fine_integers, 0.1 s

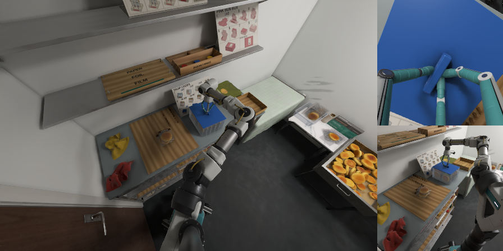R 136 -817 170, -1 2 -100, 67 74 1, 9, tips 0 -18 198, 6 5 196, -5 5 197. Base. Head -68 56. Camera 14 -79 1054, 21 -51 -84, -93 -37 0
13622,-81732,17000,-11260,-29111,-292,922,0,-1802,19827,597,486,19648,-545,487,19679,0,0,0,-11903,9821

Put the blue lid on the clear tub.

13626,-81601,16654,-11274,-29139,-110,1034,0,998,18727,-3,-1314,19048,-45,-1413,19079,6,3,-2,-11881,9825
